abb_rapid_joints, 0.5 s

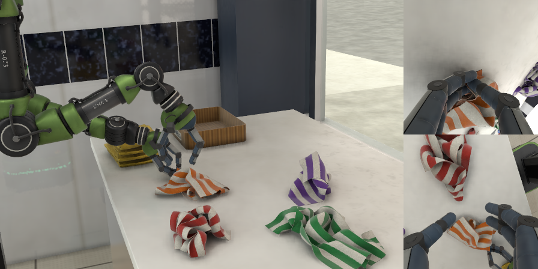R joints 1 -9 122 -13 -77 -157, 455 -246 173, 0 5 -100, -91 41 2, 45, tips 0 -32 146, 12 30 147, -12 31 147. L joints -24 -11 86 -112 -4 -58, 510 30 29, 51 -30 -81, 80 -16 57, 0, tips 0 3 145, 12 1 146, -12 -4 148. Torso joints 751. Base. Camera 143 -1486 644, 28 91 -30, 95 -30 -5
T_ROB_R: MoveAbsJ [1.3,-8.8,122.1,-12.8,-76.6,-157.0], vmax, fine, tool0;
T_ROB_R: g_MoveTo 45.1;
T_ROB_R: Set_thumb [0.0,-31.6,145.5];
T_ROB_R: Set_index [11.5,30.4,146.7];
T_ROB_R: Set_middle [-11.5,30.6,146.6];
T_ROB_L: MoveAbsJ [-23.8,-11.5,85.6,-111.6,-4.0,-58.1], vmax, fine, tool0;
T_ROB_L: g_MoveTo 0.0;
T_ROB_L: Set_thumb [0.0,3.0,144.8];
T_ROB_L: Set_index [11.5,0.8,145.7];
T_ROB_L: Set_middle [-11.5,-3.6,147.8];
Set_torso [750.9];
Set_base [0.0,0.0,0.0];

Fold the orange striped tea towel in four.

T_ROB_R: g_MoveTo 45.3;
T_ROB_R: Set_thumb [0.0,-31.4,145.5];
T_ROB_R: Set_index [11.5,30.8,146.8];
T_ROB_R: Set_middle [-11.5,31.1,146.5];
T_ROB_L: MoveAbsJ [-24.3,-11.6,86.4,-94.9,-4.8,-75.0], vmax, fine, tool0;
T_ROB_L: Set_thumb [0.0,-19.4,130.4];
T_ROB_L: Set_index [11.5,17.6,135.6];
T_ROB_L: Set_middle [-11.5,18.9,135.5];
Set_base [0.2,0.0,0.0];
